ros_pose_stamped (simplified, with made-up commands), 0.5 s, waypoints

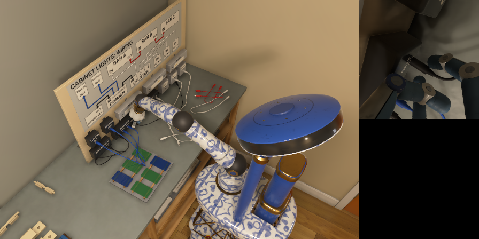R 721 -1 52, 36 0 -93, -93 4 -36, 31, tips 0 28 103, 18 11 147, -18 11 147. Base. Camera -142 755 1360, 38 -54 -76, -82 -57 0
pose: {position: {x: 0.7214, y: -0.0015, z: 0.0518}, orientation: {x: -0.682, y: 0.708, z: -0.127, w: 0.129}}
gripper: {position: 0.0309}
thumb: {thumb_x: 0.0000, thumb_y: 0.0279, thumb_z: 0.1027}
index: {index_x: 0.0182, index_y: 0.0109, index_z: 0.1467}
middle: {middle_x: -0.0182, middle_y: 0.0110, middle_z: 0.1465}
base: {forward: 0.0000, left: 0.0000, turn_left: 0.000}

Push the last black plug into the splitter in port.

pose: {position: {x: 0.6710, y: -0.0212, z: 0.1074}, orientation: {x: -0.764, y: 0.621, z: -0.097, w: 0.147}}
gripper: {position: 0.0305}
index: {index_x: 0.0177, index_y: 0.0106, index_z: 0.1463}
middle: {middle_x: -0.0182, middle_y: 0.0113, middle_z: 0.1460}
base: {forward: 0.0002, left: 0.0000, turn_left: 0.000}
